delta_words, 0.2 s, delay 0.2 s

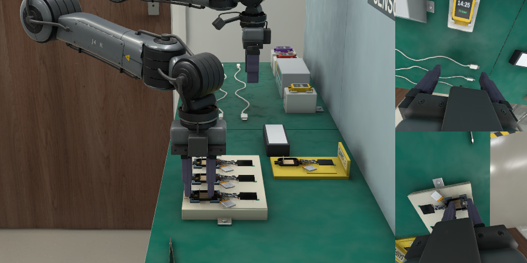R -3 479 994, 0 100 0, -100 0 4, 30. L 135 412 1535, 0 100 0, -3 0 -100, 94. Base. Camera 521, 0 35 94, 100 1 0

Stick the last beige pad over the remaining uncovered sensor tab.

R left 6 down 4 B500500500
